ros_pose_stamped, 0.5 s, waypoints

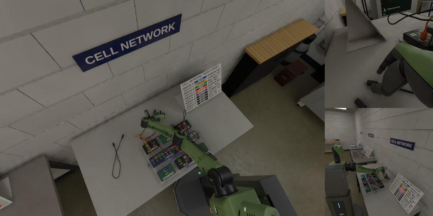R 236 -742 886, -21 -62 -75, -95 31 1, 14, tips 15 26 124, 15 68 126, 7 43 74, -10 41 66. Base. Camera 382 -243 2116, -13 -40 -91, -96 26 2
pose: {position: {x: 0.2363, y: -0.7423, z: 0.8859}, orientation: {x: 0.552, y: -0.756, z: 0.201, w: 0.289}}
gripper: {position: 0.0143}
thumb: {thumb_x: 0.0152, thumb_y: 0.0263, thumb_z: 0.1242}
index: {index_x: 0.0148, index_y: 0.0682, index_z: 0.1258}
middle: {middle_x: 0.0066, middle_y: 0.0431, middle_z: 0.0743}
ring: {ring_x: -0.0099, ring_y: 0.0405, ring_z: 0.0661}
base: {forward: 0.0000, left: 0.0000, turn_left: 0.000}

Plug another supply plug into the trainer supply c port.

pose: {position: {x: 0.2312, y: -0.7542, z: 0.8642}, orientation: {x: 0.569, y: -0.737, z: 0.222, w: 0.288}}
gripper: {position: 0.0146}
thumb: {thumb_x: 0.0153, thumb_y: 0.0256, thumb_z: 0.1243}
index: {index_x: 0.0146, index_y: 0.0679, index_z: 0.1258}
middle: {middle_x: 0.0065, middle_y: 0.0432, middle_z: 0.0745}
ring: {ring_x: -0.0099, ring_y: 0.0405, ring_z: 0.0662}
base: {forward: 0.0001, left: 0.0000, turn_left: 0.000}
